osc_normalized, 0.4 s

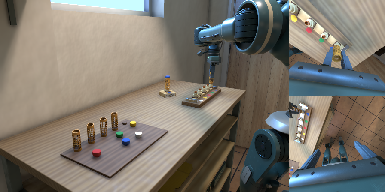R 399 -121 377, 0 0 -100, 0 -100 0, 110. L 609 113 113, 1 -1 -100, 98 -18 1, 25. Base. Camera -690 648 392, 95 -9 -29, -10 -100 0

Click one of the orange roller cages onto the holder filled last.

[0.000, 0.000, 0.000, 0.000, 0.000, 0.000, -1.00, 0.001, -0.003, -0.046, 0.000, 0.007, 0.000, 0.61, 0.000, 0.000, 0.000]
